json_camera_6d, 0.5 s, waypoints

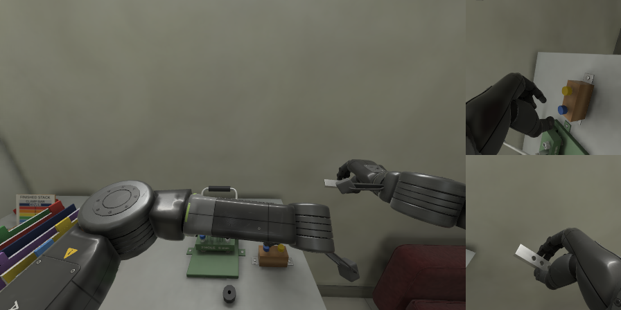R 338 89 470, 13 56 82, 17 -83 54, 17, tips 14 31 124, 24 63 126, 6 64 125, -10 43 56, -22 42 51. L 109 237 451, -44 71 56, -53 30 -80, 17, tips 15 -24 124, 15 -69 125, 7 -43 74, -10 -40 66, -22 -38 59. Base. Camera 488, -1 -93 -36
{"right": {"position": [0.338, 0.089, 0.470], "rotation": [-0.977, -0.067, 0.201, 0.167, -0.828, 0.535], "gripper": 0.017, "thumb": [0.014, 0.031, 0.124], "index": [0.024, 0.063, 0.126], "middle": [0.006, 0.064, 0.125], "ring": [-0.010, 0.043, 0.056], "little": [-0.022, 0.042, 0.051]}, "left": {"position": [0.109, 0.237, 0.451], "rotation": [0.726, 0.643, -0.243, -0.529, 0.296, -0.795], "gripper": 0.017, "thumb": [0.015, -0.024, 0.124], "index": [0.015, -0.069, 0.125], "middle": [0.007, -0.043, 0.074], "ring": [-0.010, -0.040, 0.066], "little": [-0.022, -0.038, 0.059]}, "base": [0.000, 0.000, 0.000]}

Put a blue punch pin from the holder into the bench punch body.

{"right": {"position": [0.338, 0.089, 0.470], "rotation": [-0.977, -0.067, 0.200, 0.167, -0.828, 0.536], "gripper": 0.003, "thumb": [0.016, 0.047, 0.119], "index": [0.023, 0.056, 0.124], "middle": [0.006, 0.056, 0.122], "ring": [-0.011, 0.043, 0.056], "little": [-0.021, 0.041, 0.051]}, "left": {"position": [0.103, 0.275, 0.466], "rotation": [0.721, 0.646, -0.250, -0.536, 0.291, -0.793], "gripper": 0.017, "thumb": [0.015, -0.024, 0.124], "index": [0.014, -0.068, 0.125], "middle": [0.007, -0.043, 0.073], "ring": [-0.010, -0.040, 0.066], "little": [-0.021, -0.038, 0.059]}, "base": [0.000, 0.000, 0.000]}
